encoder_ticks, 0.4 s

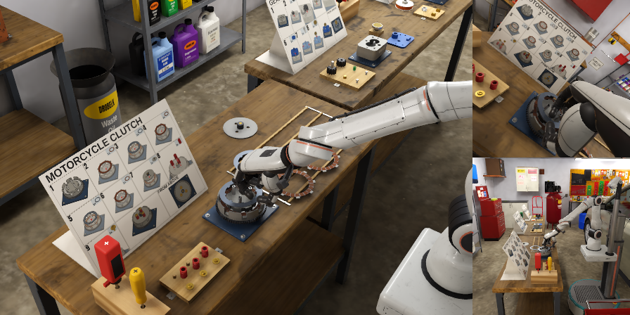R joints -21 -1 125 -43 24 43, 573 167 81, 5 0 -100, 100 3 5, 0, tips 25 51 155, 27 82 158, 9 62 92, -13 57 83, -29 55 79. Torso joints 474. Base. Camera -9 1026 1108, 46 -61 -65, -80 -61 0
1809,2041,3475,1564,2324,2538,0,25,51,155,27,82,158,9,62,92,-13,57,83,-29,55,79,474,0,0,2048

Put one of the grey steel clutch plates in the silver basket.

1812,2039,3477,1567,2321,2534,0,26,65,148,29,67,149,9,62,92,-14,58,82,-28,55,80,474,0,0,2048
